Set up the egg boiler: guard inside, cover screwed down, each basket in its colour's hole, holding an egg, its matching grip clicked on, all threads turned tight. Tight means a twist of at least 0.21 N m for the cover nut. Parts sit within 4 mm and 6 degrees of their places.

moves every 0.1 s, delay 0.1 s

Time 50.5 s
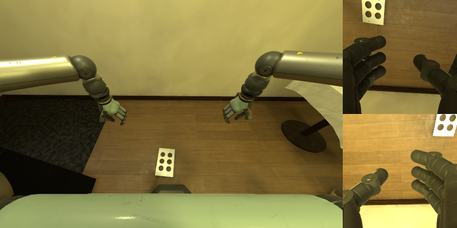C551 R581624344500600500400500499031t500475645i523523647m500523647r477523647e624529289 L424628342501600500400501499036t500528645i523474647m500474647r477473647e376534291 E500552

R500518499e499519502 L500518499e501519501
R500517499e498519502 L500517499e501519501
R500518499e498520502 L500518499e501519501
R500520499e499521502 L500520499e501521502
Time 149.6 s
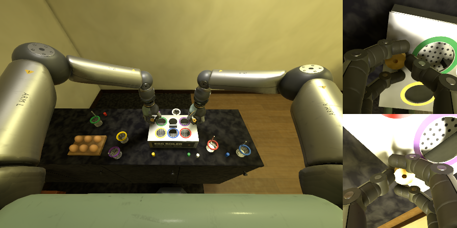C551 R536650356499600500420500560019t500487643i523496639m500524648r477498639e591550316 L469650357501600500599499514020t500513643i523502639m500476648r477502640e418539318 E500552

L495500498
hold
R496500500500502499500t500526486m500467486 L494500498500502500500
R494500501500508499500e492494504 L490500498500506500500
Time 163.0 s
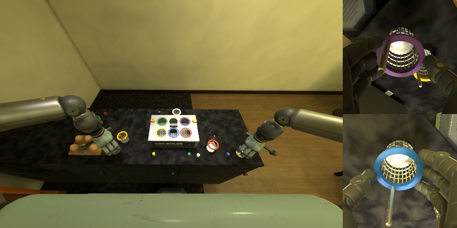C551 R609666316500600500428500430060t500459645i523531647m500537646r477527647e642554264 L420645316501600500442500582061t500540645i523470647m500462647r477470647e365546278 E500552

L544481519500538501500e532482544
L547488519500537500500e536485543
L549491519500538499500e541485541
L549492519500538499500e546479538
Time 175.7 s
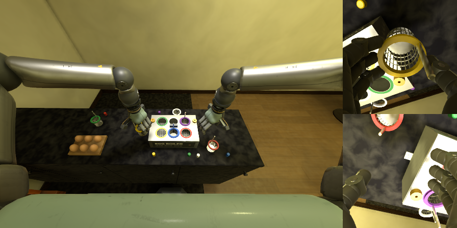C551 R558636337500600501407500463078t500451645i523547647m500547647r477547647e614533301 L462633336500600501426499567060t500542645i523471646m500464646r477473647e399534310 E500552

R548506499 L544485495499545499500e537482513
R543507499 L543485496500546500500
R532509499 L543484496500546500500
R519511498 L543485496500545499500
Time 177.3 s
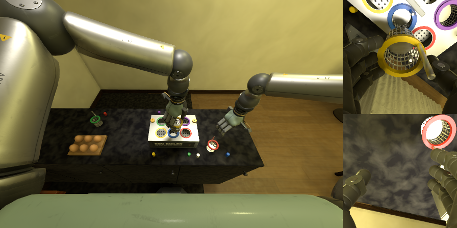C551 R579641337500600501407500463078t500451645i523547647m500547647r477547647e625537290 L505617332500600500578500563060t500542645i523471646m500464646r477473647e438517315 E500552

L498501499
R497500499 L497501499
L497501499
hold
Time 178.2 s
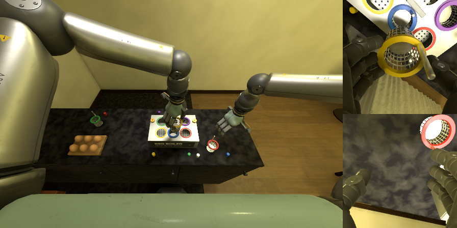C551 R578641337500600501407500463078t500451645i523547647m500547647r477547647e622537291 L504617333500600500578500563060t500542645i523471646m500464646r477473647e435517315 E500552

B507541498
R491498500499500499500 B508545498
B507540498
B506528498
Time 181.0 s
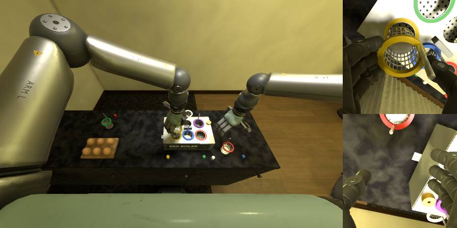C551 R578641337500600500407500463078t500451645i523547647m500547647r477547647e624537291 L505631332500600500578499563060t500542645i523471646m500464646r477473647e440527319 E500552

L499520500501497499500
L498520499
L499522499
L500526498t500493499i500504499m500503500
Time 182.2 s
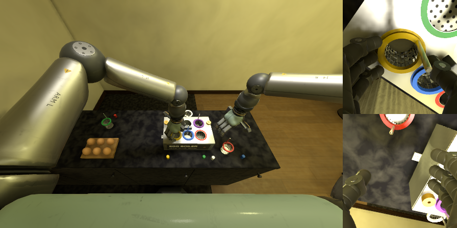C551 R578641337500600500407500463078t500451645i523547647m500547647r477547647e624537291 L506649333501600501575498566064t500544645i523469647m500462647r477470647e443538321 E500552

Lt500507500i500487500m500493500r500485500
Lt500504500
R498500500500499500500 L499499499t500500499i500497500m500499500
R493498504500494500500 L499490499500498500500t500499500i500498500m500499500
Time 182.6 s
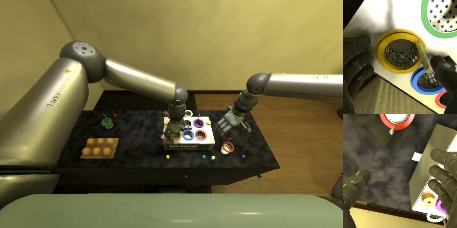C551 R578641337500600500407500463078t500451645i523547647m500547647r477547647e624537291 L506649333501600501575498566080t500551645i523454647m500454647r477454647e443538321 E500552

R487496510500486500500 L498479499500495500500e496483497
R480494518500477500500 L495467500500487500500t500498500r500499500e490478496
R473492525500469500500 L490459502500477500500e484477495
R467490530500466500500 L475464505500468500500t500499500e472481494
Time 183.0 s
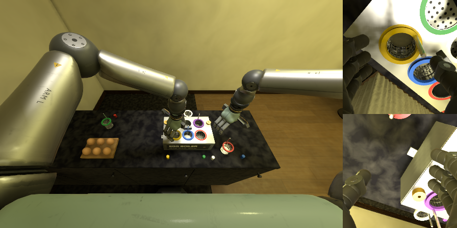C551 R572639344500600500420500440078t500451645i523547647m500547647r477547647e616534299 L505638333502600501565498576079t500550645i523453647m500453647r477453647e438530320 E500552

R464489533500465500500 L461473510500462500500
R464489533500465499500 L453489512500460500500
R463488534500464500500 L449500513500458500500
R464489533500465500500 L448508513499459500500
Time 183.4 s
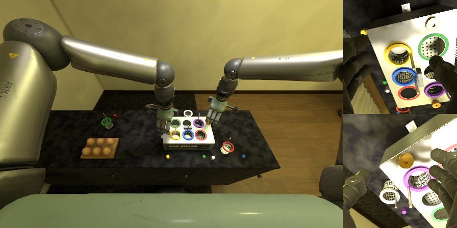C551 R557634358500600499463500407078t500451645i523547647m500547647r477547647e599530310 L488628338501600502512498599079t500549645i523453647m500453647r477453647e420529317 E500552

R465489534500465500500 L448510514499458501500
R464491534500465500500e451500519 L448511513500458501500e464509489
R465496533500465500500 L450510513500460500500e468508488
R467508531501465500500e449515516 L449510514500459500500e468510486
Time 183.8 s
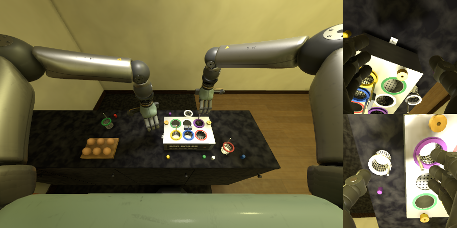C551 R541630374500600499515499401078t500451645i523547647m500547647r477547647e578529318 L465633344500600501450499587079t500549645i523453647m500453647r477453647e403534311 E500552

R471521527501465500500e453528514 L449510513500459501500
R482532516500465500500e467532510 L450510513500459501500
R493536507500466501500e481529506 L450510514500459500500
R500532501500473501500e492525504 L450510514500458500500
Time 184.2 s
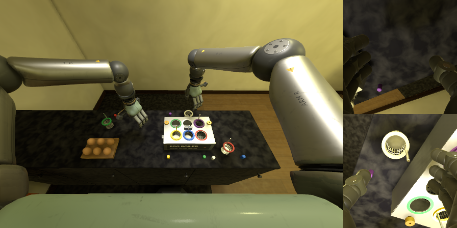C551 R531640384500600499564499423078t500451645i523547647m500547647r477547647e564541322 L442637350500600500409500541079t500549645i523453647m500453647r477453647e390539304 E500552

R502522498501482500500e496519502 L451510513500459500500
R502511498501491500500e497511501 L451509513500460501500
L450509513500459501500
L451510514501459500500
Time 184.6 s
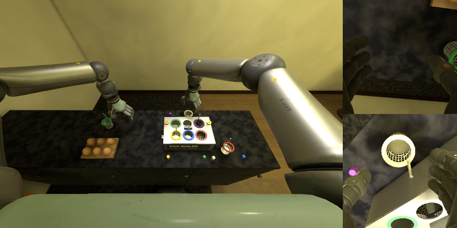C551 R531648384500600500580500440078t500451645i523547647m500547647r477547647e563547323 L419641356500600499402500478079t500549645i523453647m500453647r477453647e382544298 E500552

R501501498 L450510514501459500500
L452509513500460500500
L453509513500459501500
L462508511501462501500
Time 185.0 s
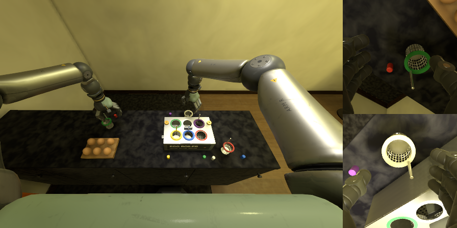C551 R531648384500600500580500440078t500451645i523547647m500547647r477547647e564547323 L397646363501600499435500424079t500549645i523453647m500453647r477453647e379549296 E500552

L471506508501467500500
L481504504500476500500e505503506
R501500498 L489502502500485501500
L496500501501493501500
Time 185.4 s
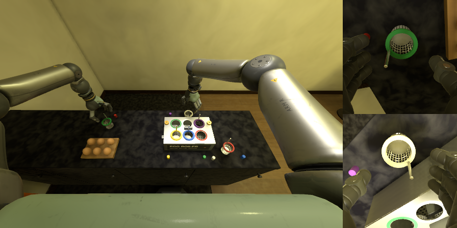C551 R531648384500600500580500440078t500451645i523547647m500547647r477547647e564546323 L385648366501600500474500403079t500549645i523453647m500453647r477453647e380551296 E500552

hold
hold
hold
hold
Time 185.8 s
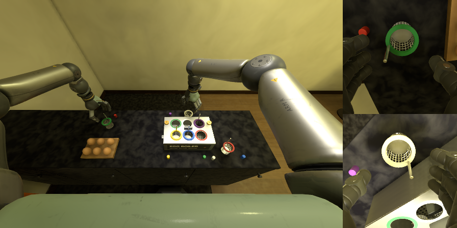C551 R531648384500600500580500440078t500451645i523547647m500547647r477547647e564546323 L384648366501600500478501403079t500549645i523453647m500453647r477453647e380551296 E500552

hold
R502501498
R503501498 L503499498
hold
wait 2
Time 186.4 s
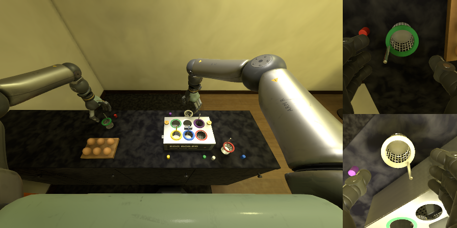C551 R531648384500600500580500440078t500451645i523547647m500547647r477547647e564546323 L384648366501600500477501403079t500549645i523453647m500453647r477453647e379551296 E500552

R501505498500494500500 L498510498
R501511499500489500500 L495521497
R501517499500490500500 L497530497
R500522499500492500500e492519502 L500534499t500498500i500502500m500502500r500501500
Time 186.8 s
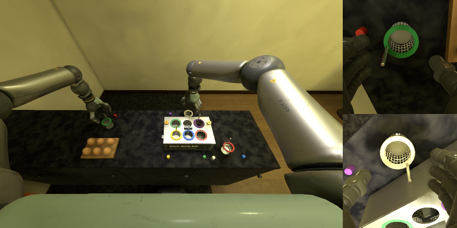C551 R531651384500600500585500448078t500451645i523547647m500547647r477547647e562548323 L382654366501600500478500403079t500549645i523453647m500453647r477453647e380555297 E500552

R501527498e492524500 L502530499t500495500i500505500m500505500r500504500e511515510
R502528498t500502500i500499500m500498500r500499500 L502521499
R501522499501500500500t500505500i500496500m500495500r500495500 L501509499t500496500i500505500m500505500r500504500
R501518497 L501504497t500497500i500505500m500505500r500505500
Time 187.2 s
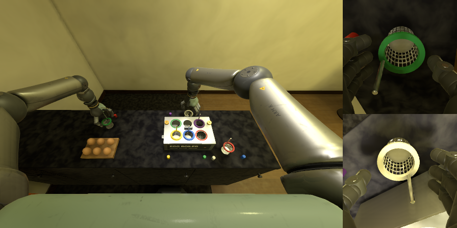C551 R532662384500600499588500452077t500452645i523547647m500546647r477547647e560558322 L383666366500600500477500403071t500546645i523457647m500457647r477456647e383561298 E500552

R501508498i500495500m500495500r500495500 L501500498t500496500i500505500m500505500r500505500
R501503498i500495500m500495500r500495500 Lt500495500i500505500m500505500r500505500
Rt500504500i500495500m500495500r500495500 Lt500495500i500505500m500505500r500505500
Rt500504500i500495500m500495500r500495500 Lt500500501i500505500m500501500r500505500
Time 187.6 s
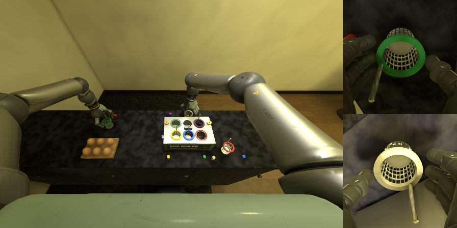C551 R531665384500600500588500453067t500456645i523541647m500540647r477540647e559559323 L383666366500600500477501403063t500542645i523462647m500462647r477461647e383561299 E500552

Rt500505500i500495500m500495500r500495500 Lt500501500i500505500r500505500
Rt500499500i500495500m500499500r500495500 Li500505500r500505500
Rt500499500i500495500r500495500 Li500505500r500505500
Ri500495500r500495500 Li500505500r500506500
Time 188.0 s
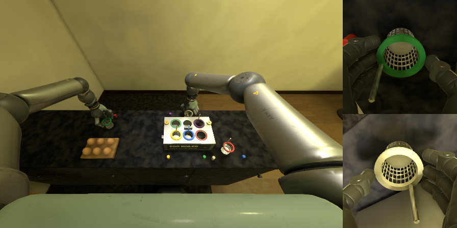C551 R531665384500600500588500453063t500457645i523536647m500538647r477535647e559559323 L383666366500600500477500403063t500543645i523468647m500462647r477467647e383561298 E500552

Ri500495500r500495500 Li500505500r500506500
Ri500494500r500495500 Li500500499r500506500
Ri500499500r500494500 Li500499500r500506500
Rr500494500 Lt500497500i500502500m500501500r500501500
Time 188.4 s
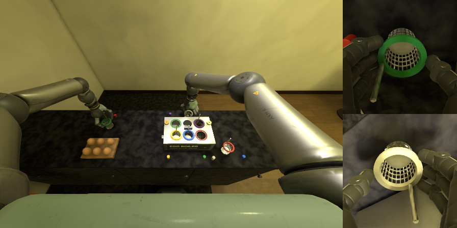C551 R531665384500600500588500453064t500456645i523531647m500538647r477529647e559559323 L383666366500600500477500403064t500544645i523470647m500462647r477472647e383561298 E500552

Rr500494500 Lt500493500i500504500m500503500r500502499
Rt500503500i500497499m500499500r500499499 Lt500490499i500506499m500505499r500504498
Rt500507500i500495499m500497500r500498499 Lt500490499r500505498
Rt500511499i500494499m500495500r500497499 Lt500490499i500506499r500506499
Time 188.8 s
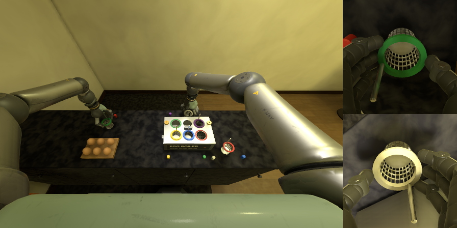C551 R531665384500600500588500453064t500456645i523531647m500538647r477527647e559559323 L383666366500600500477500403061t500542645i523471647m500464646r477473647e383561298 E500552

R501500498t500510499i500495499r500496499 Lm500504500r500506499
R501494498500502500500t500510499i500494499r500495499
R501488498500507500500m500495499r500494499
R501483498500519501500
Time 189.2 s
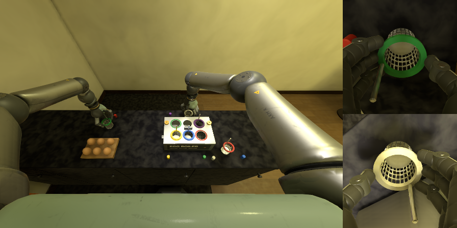C551 R531663384500600500586500448061t500457645i523530647m500536647r477527647e560558323 L383666366500600500477500403060t500542645i523471647m500464647r477473647e383561298 E500552

R501480497500531500500
R502477498501539500500
R502474498501543500500
R501472497500545500500
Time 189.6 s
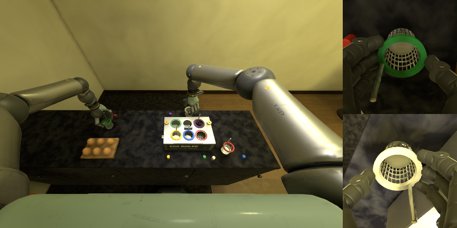C551 R531652384500600501545500411061t500457645i523530647m500536646r477526647e565554323 L383666366500600500477500403060t500542645i523471647m500464647r477473647e383561298 E500552

R500471495500545500500e501485500
R499471492500545500500e503476500
R499472488500546500500e508473498
R498476482501546500500e510476497
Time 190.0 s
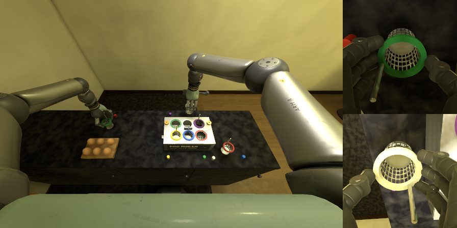C551 R531639382500600500477500403061t500457645i523530647m500536646r477526647e569545322 L383666366500600500477500403060t500542645i523471647m500464647r477473647e383560298 E500552

R497480478501545500500e512478496
R496485474500546501500e511481496
R495490472500546501500e512484495
R494494471500545500500e510489496
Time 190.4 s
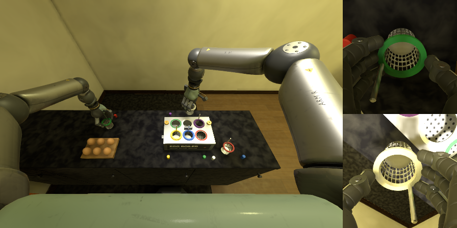C551 R528632371500600500421500439061t500457645i523530647m500536646r477526647e576536320 L382666366500600500477500403060t500542645i523471647m500464647r477473647e382561299 E500552

R494496470500546500500e508493497
R495498473500545501500e508495497
R495499476500546501500e507495497
R496500479500545500500e505497498
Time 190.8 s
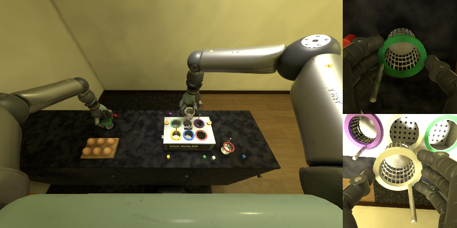C551 R525631360500600500400500504061t500457645i523530647m500536646r477526647e581534318 L383666366500600500477500403060t500542645i523471647m500464647r477473647e383561299 E500552

R497500482500543500500e501496499
R498500487500532500500e501497499
R499500490500521500500e500500500
R500500494500510501500
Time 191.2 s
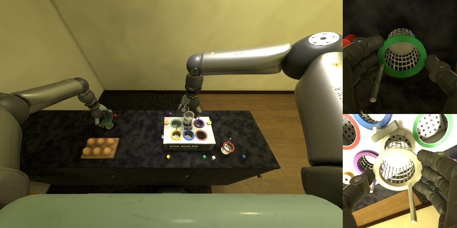C551 R524631354500600500414501551061t500457645i523530647m500536646r477526647e582533318 L383666366500600500477500403060t500542645i523471647m500464647r477473647e383561299 E500552

R501501497500503501500
R501501499
hold
hold
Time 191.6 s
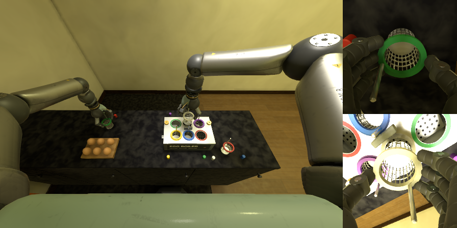C551 R524631354500600500415500553061t500457645i523530647m500536646r477526647e583533318 L382666366500600500477500403060t500542645i523471647m500464647r477473647e383561299 E500552

hold
R503509499
R504518500500499501500
R503521500
R502519499
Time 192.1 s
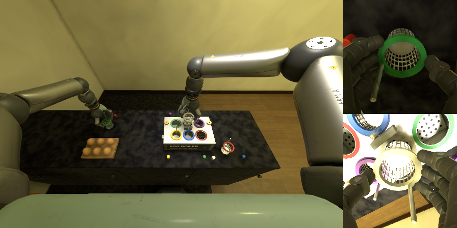C551 R524636354499600499415500553061t500457645i523530647m500536646r477526647e583537319 L383666366500600500477500403060t500542645i523471647m500464647r477473647e383561299 E500552

R501522498
R500526499t500507499i500496499m500497499r500496499
R500525498t500502500i500499500m500499500r500499500
R501520499t500499500i500501500m500501500r500501500
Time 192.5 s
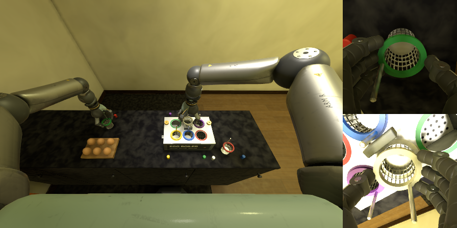C551 R524646354499600499415500552062t500457645i523530647m500536646r477526647e582544320 L382666366500600500477500403060t500542645i523471647m500464647r477473647e383561299 E500552

R502511499
Rt500499500i500501500m500501500r500501500
Ri500501500m500501500r500501500
Rt500497500i500503500m500503500r500503500
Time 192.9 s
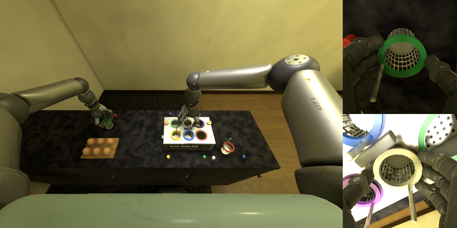C551 R525650354499600499415499552064t500456645i523532647m500537646r477528647e582545320 L382666366500600500477500403060t500542645i523471647m500464647r477473647e383561299 E500552

Rt500494500i500509500m500507500r500509500
Rt500491500i500515500m500509500r500514500
Rt500494500r500516500
Rt500497500
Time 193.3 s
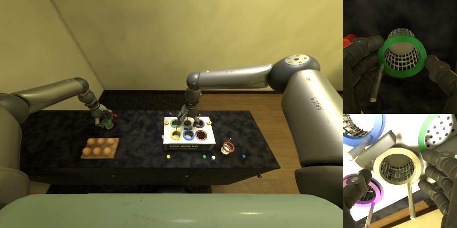C551 R525650354499600499415499553077t500450645i523542647m500544647r477538647e582545320 L382666366500600500477500403060t500542645i523471647m500464647r477473647e383561299 E500552

Rt500501500
R501495499t500501500m500501500r500503500 L503495498
R501485499e499487499 L508486498
R502473498t500502500e502479497 L519480497
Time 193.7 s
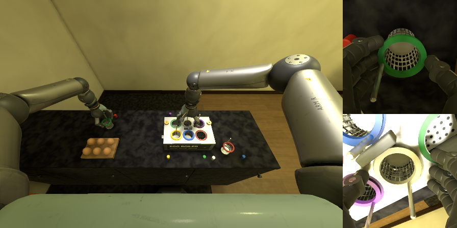C551 R524648354499600499415499552080t500449645i523547647m500547646r477547647e582543319 L383664365500600500477500403060t500542645i523471647m500464647r477473647e382559298 E500552

R506462495 L533479495
R515462491500498500500 L544480493499501501500
R526472485500494500500 L549482494499502501500
R535485481499484500500 L552484494500502500500
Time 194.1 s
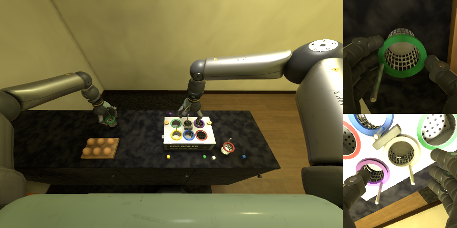C551 R529633352499600500414499550079t500450645i523547647m500547646r477547647e591533315 L399655364500600500476500403060t500542645i523471647m500464647r477473647e382555299 E500552

R538499479499470499500 L553484494500502500500e514486512
R537509479499461499500e528493484 L551485494e518482516
R536512479499457500500e526495484 L549485494500501500500e520482515
R535513479500455500500e526498483 L549485493500502499500e523483515
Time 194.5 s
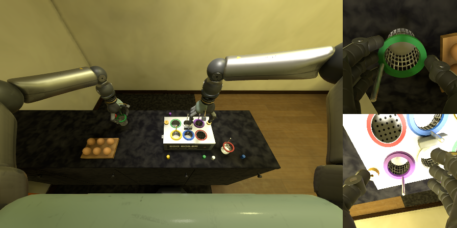C551 R544632343499600499400500505079t500450645i523547647m500547646r477547647e603531308 L421648363499600500474500403060t500542645i523471647m500464647r477473647e388549304 E500552

R535514479500454500500e526499482 L551485493499502499500e526485515
R536514478500453499500e526502481 L551485493499502500500e529483516
R536513479500453499500e529511479 L550485494500502500500e530484515
R536513479499454500500 L550485494e531488515
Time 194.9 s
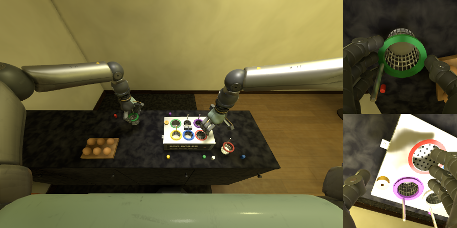C551 R560638334500600500421500439079t500450645i523547647m500547646r477547647e616533299 L443642361500600500471500404060t500542645i523471647m500464647r477473647e399542311 E500552

R536514478499454500500e529515474 L551485494500502500500e535484514
R534513480500454500500e528516472 L550485494500502500500e537483513
R533513480500453500500e526519471 L550485493500502500500e536489511
R529511482500453500500e521516473 L550485493e538492510
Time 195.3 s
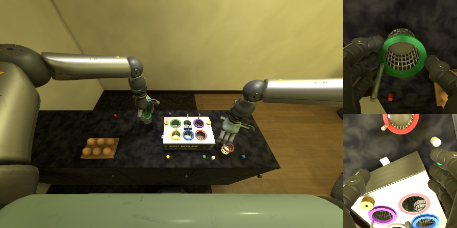C551 R575644326500600500479500402079t500450645i523547647m500547646r477547647e629540286 L465635359500600500469500405060t500542645i523471647m500464647r477473647e413536316 E500552

R523509485500454500500 L549485494500501500500e541492509
R517507489500459499500 L549485494500502499500e544485506
R510505493500471499500 L548487495500502499500e544484503
R505503495500482500500e503507494 L547491495500502500500
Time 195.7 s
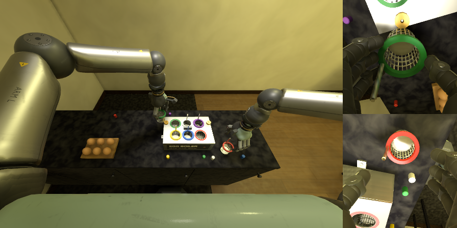C551 R585648321500600500541500409079t500450645i523547647m500547646r477547647e634543278 L488628357500600500466500406060t500542645i523471647m500464647r477473647e431531319 E500552

R502501498500493500500 L543498495
L534506495500501499500
L520514496501501499500
L507514498
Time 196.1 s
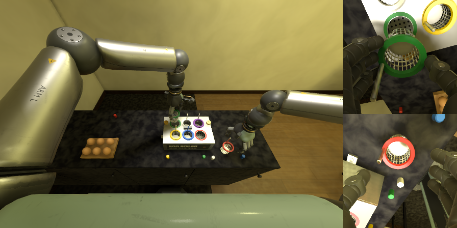C551 R586648320500600500550500414079t500450645i523547647m500547646r477547647e634544277 L505628355500600500464500407060t500542645i523471647m500464647r477473647e444533320 E500552

hold
hold
R499500498
L499501498500501500500
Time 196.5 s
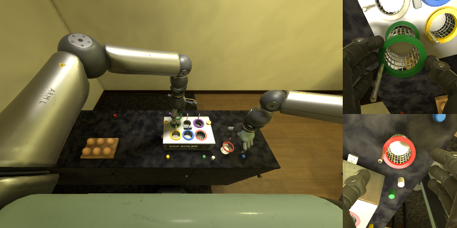C551 R586648320500600500550500414079t500450645i523547647m500547646r477547647e635544276 L507630355500600500464500407060t500542645i523471647m500464647r477473647e446534320 E500552

hold
L499501499500500500500
hold
hold
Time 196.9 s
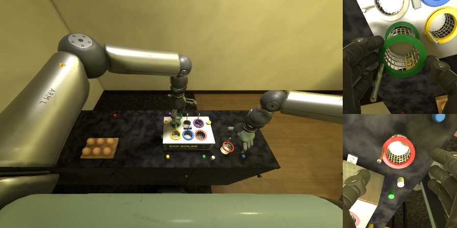C551 R586648320500600500550500413079t500450645i523547647m500547646r477547647e635544277 L507631355500600500464500407060t500542645i523471647m500464647r477473647e446534320 E500552

R497500499
R496500500
hold
R499500499
